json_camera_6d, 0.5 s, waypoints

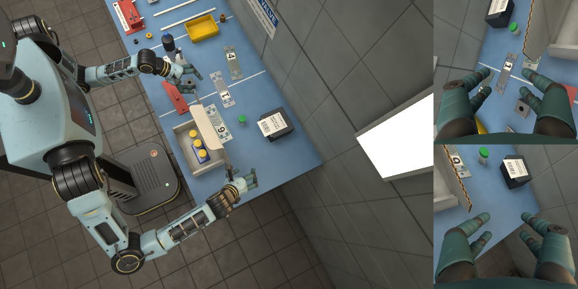R 109 118 1001, 46 -31 83, 86 -8 -50, 49, tips 19 -33 131, 19 33 131, -19 33 131, -19 -33 131. L -95 -262 1115, 74 21 64, -54 74 39, 50, tips 18 33 131, 19 -33 131, -19 -33 131, -19 33 131. Base. Camera 1180, 0 -28 -96
{"right": {"position": [0.109, 0.118, 1.001], "rotation": [-0.228, -0.946, -0.230, 0.860, -0.085, -0.502], "gripper": 0.049, "thumb": [0.019, -0.033, 0.131], "index": [0.019, 0.033, 0.131], "middle": [-0.019, 0.033, 0.131], "ring": [-0.019, -0.033, 0.131]}, "left": {"position": [-0.095, -0.262, 1.115], "rotation": [0.395, 0.638, -0.662, -0.544, 0.742, 0.391], "gripper": 0.050, "thumb": [0.018, 0.033, 0.131], "index": [0.019, -0.033, 0.131], "middle": [-0.019, -0.033, 0.131], "ring": [-0.019, 0.033, 0.131]}, "base": [0.000, 0.000, 0.000]}

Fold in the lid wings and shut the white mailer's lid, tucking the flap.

{"right": {"position": [0.109, 0.117, 1.001], "rotation": [-0.228, -0.946, -0.230, 0.860, -0.085, -0.502], "gripper": 0.050, "thumb": [0.019, -0.032, 0.131], "index": [0.019, 0.033, 0.131], "middle": [-0.019, 0.033, 0.131], "ring": [-0.019, -0.034, 0.131]}, "left": {"position": [-0.082, -0.270, 1.111], "rotation": [0.512, 0.555, -0.656, -0.500, 0.813, 0.298], "gripper": 0.050, "thumb": [0.018, 0.033, 0.131], "index": [0.019, -0.033, 0.131], "middle": [-0.019, -0.034, 0.131], "ring": [-0.019, 0.033, 0.131]}, "base": [0.000, 0.000, 0.000]}
